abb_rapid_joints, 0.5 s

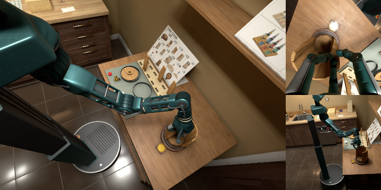R joints 53 43 81 -30 -95 -141, 363 -461 205, -1 0 -100, 21 98 0, 3, tips 0 -7 149, 15 9 152, -5 3 150. Torso joints 811. Base. Camera 34 -405 925, 43 26 -86, 68 -72 12
MoveAbsJ [52.7,42.6,81.4,-29.5,-94.9,-141.2], vmax, fine, tool0;
g_MoveTo 3.2;
Set_thumb [0.0,-6.7,149.2];
Set_index [14.8,8.6,151.8];
Set_middle [-5.1,2.9,150.4];
Set_torso [811.5];
Set_base [0.0,0.0,0.0];

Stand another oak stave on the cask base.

MoveAbsJ [52.6,42.1,81.2,-29.5,-94.3,-140.8], vmax, fine, tool0;
g_MoveTo 0.0;
Set_thumb [0.0,-9.8,148.2];
Set_index [5.8,3.1,146.3];
Set_middle [-4.1,1.9,145.9];
Set_base [0.1,0.0,0.0];
